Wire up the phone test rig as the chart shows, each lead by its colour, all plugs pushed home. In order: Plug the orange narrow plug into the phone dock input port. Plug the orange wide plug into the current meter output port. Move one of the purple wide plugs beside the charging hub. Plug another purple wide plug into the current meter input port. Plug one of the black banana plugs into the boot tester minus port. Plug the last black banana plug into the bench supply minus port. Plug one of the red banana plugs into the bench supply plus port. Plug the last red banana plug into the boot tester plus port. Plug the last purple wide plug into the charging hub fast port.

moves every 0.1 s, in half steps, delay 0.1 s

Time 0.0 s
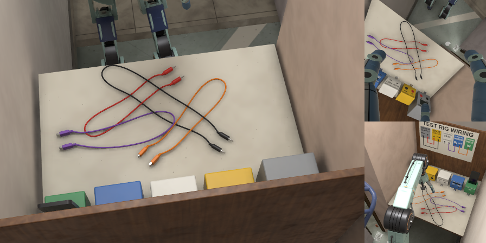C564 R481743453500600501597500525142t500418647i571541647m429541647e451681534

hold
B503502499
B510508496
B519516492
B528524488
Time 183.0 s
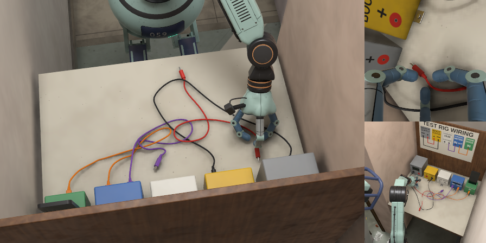C564 R541830396499579439496561579028t500478633i519511632m481511633e497729489

R500488500
R500486500504498499500
R502488498508494499500
R503492495510490498500
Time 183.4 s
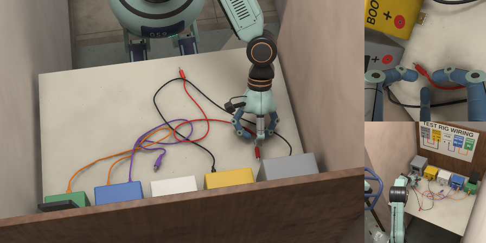C564 R541828396500580440495560580028t500478633i519511632m481511633e497729490

R505492493512488498500
R505492495510490496500
R504496497
R502498500502498500500
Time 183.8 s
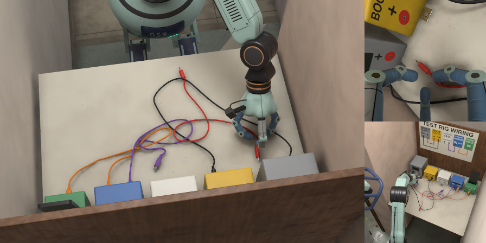C564 R542826395506584446490554583028t500478633i519511632m481511633e495729490

hold
hold
R499506492498502500500
R499512484
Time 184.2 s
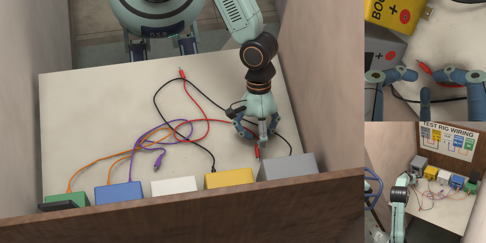C564 R542827394506584446490554583028t500478633i519511632m481511633e496729489

R501514482500504498500
R501512482500504498500
R500516490
R501522496
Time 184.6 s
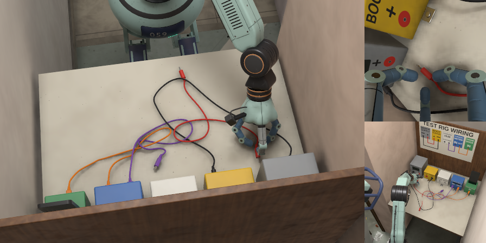C564 R542830391505584446492554584028t500478633i519511632m481511633e497731486

R500522500
R500518500
R500510500
hold
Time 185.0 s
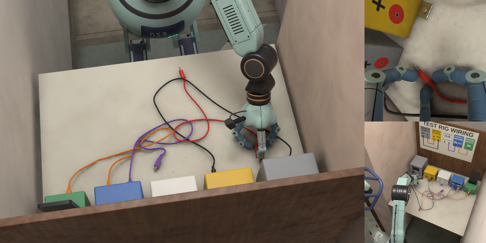C564 R542833391505584446493555584027t500478633i519510632m481510632e498733485

hold
R500504500t500506500i496499501m504499501
R500506500
Rt500506500i496499501m504498501
R500508498t500504500i496498500m505498500
Rt500504500i495498500m505498500
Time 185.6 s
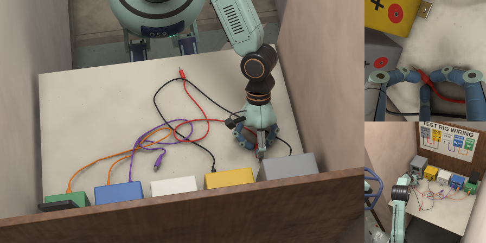C564 R542833391505584446493554584017t500485633i516508633m484508633e498733485

R502508498t500499500i495499500m505498500
Ri495499500m505498500
Ri500501500m505498500
Rt500501500i498501499m502500499
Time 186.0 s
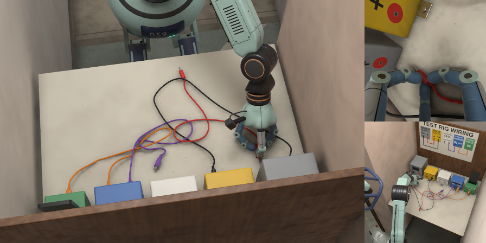C564 R542834391505584446492555583011t500485632i513505633m489505633e498733485

Rt500504498i495499497m505499496
R500500498i494499497
R500492498
R500480498
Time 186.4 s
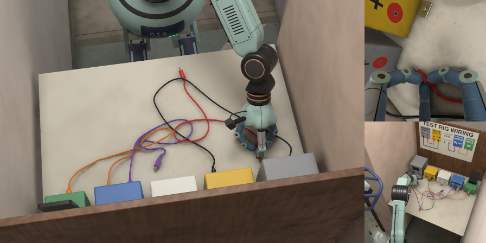C564 R542834391505584446492554584009t500487631i513505632m490505633e498733485

R500470500
R500466502t500501500
R500464500
R500474500
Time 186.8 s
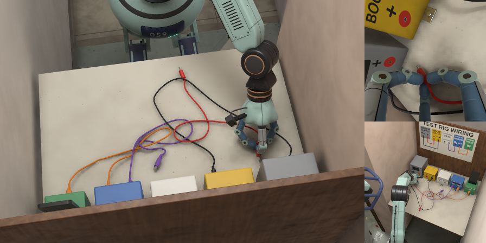C564 R542828391505584446492555583007t500488631i511505632m490505632e497731487

hold
hold
hold
R501502496490500500500t500503498i493497495m507497495
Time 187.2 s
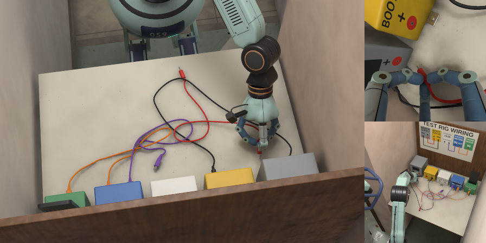C564 R542825391505584446492555583007t500488631i511505632m490505632e496730488

R505502493482498499500t500505497i489495493m510495493
R507500493477496498500t500506497
R507500495477496498500m511495493
R505502495477498498500i489495492m511495492
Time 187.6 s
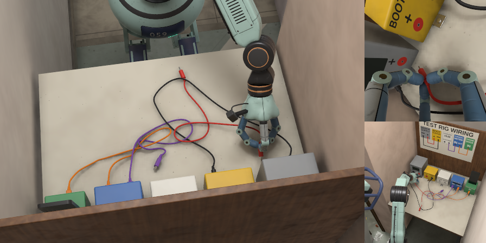C564 R543825389507575434492567574007t500488631i511505632m490505632e496729489

R505502493477498498500t500506496i488495492
R507502493477496498500m512494492
R507502493477496498500
R507502493477496496500
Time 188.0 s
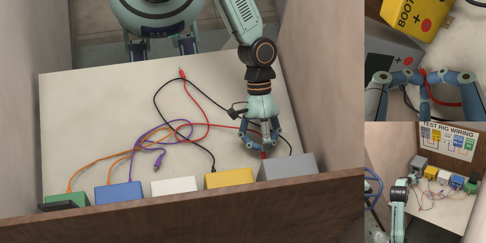C564 R545825387510562423491578562006t500489631i510506633m491505633e497730488

R507500493479496496500
R505500495487498498500
hold
hold
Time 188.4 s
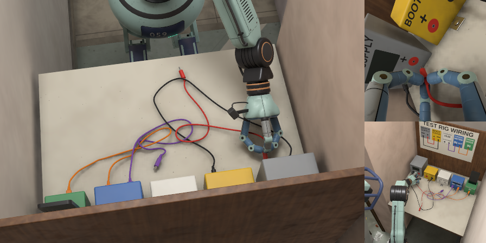C564 R546825386512554417492584554006t500489631i510506633m491505633e498731487

hold
hold
hold
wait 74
R498500498492498499500
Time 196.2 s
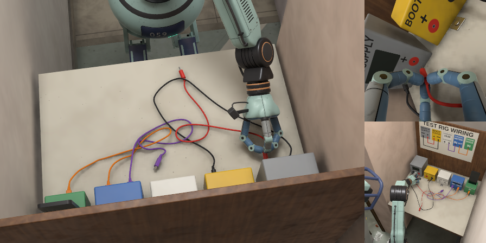C564 R546825386512554417492584554006t500489631i510506633m491505633e498731487

R498500498486496498500
R500500498484494499500
R499498496481494497500
R499500496481494497500
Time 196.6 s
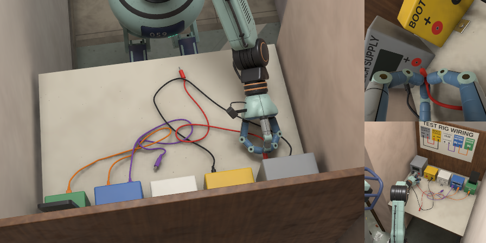C564 R545825385516544412491590543006t500489631i510506633m491505633e499732486

R499500496484494499500
R500500498490496500500
hold
hold
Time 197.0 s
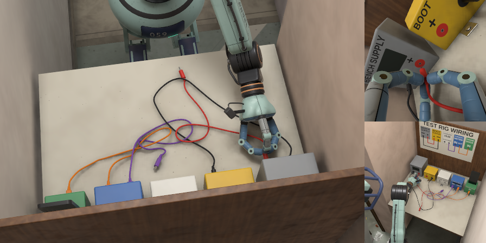C564 R545824385519537409490593535006t500489631i510506633m491505633e499733484

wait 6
R501502496
R501502492
R501500492
R501500496
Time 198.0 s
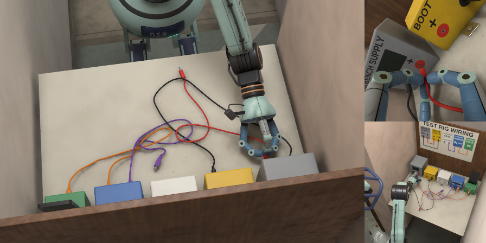C564 R546824383519537409490593535006t500489631i510506633m491505633e500734484

R501500496
R501500496
R501500494
R501500494
